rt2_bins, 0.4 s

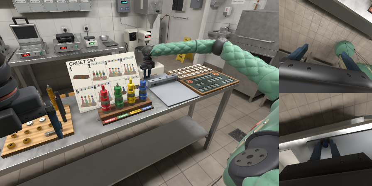R 919 -139 878, 0 0 -100, -21 -98 0, 28. L 440 647 1144, 0 0 -100, 0 -100 0, 110. Base. Camera 142 589 1402, 65 -54 -54, -64 -77 0

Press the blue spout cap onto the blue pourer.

0 128 128 128 128 128 128 255 128 128 128 128 128 128 0 128 128 128
